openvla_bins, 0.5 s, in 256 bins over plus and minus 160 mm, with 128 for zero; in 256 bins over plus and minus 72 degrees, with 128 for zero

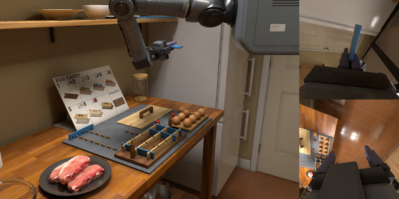R 534 -322 1378, 1 95 30, 100 1 -6, 94. L 126 -288 1389, 71 -42 57, -18 -89 -42, 10. Base. Camera 559, -1 -95 -30

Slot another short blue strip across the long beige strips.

128 128 128 128 128 128 255 115 176 80 101 119 149 0 128 128 128
